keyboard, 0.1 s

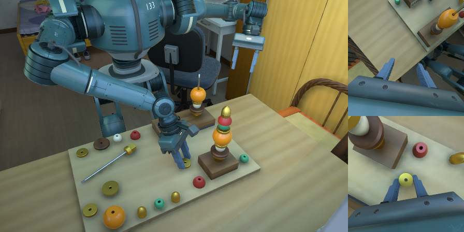R 31 590 522, 31 94 -14, -42 0 -91, 37. L 265 435 854, -17 91 -38, -91 0 41, 59. Base. Camera 1404, 0 62 79, 100 0 0

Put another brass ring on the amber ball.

R> d1 r13 w5 x11
